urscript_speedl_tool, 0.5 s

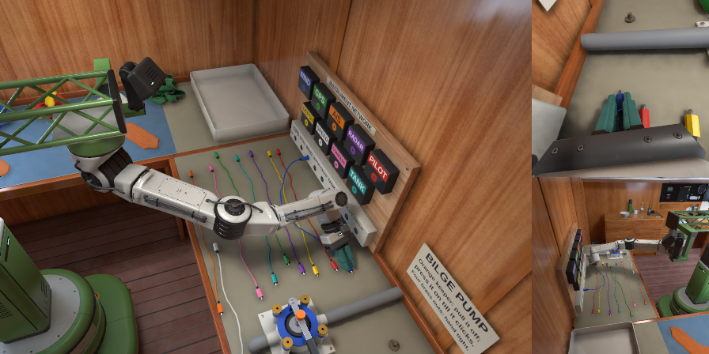R 323 1044 641, 42 67 -62, -83 0 -56, 14. Base. Camera 1865, 4 71 70, 100 -5 0

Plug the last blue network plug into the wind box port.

speedl(in_tool([0.020, -0.001, -0.040, 0.01, 0.00, -0.01]), a=5)
rq_move(255)
set_base([0.000, 0.000, 0.000])
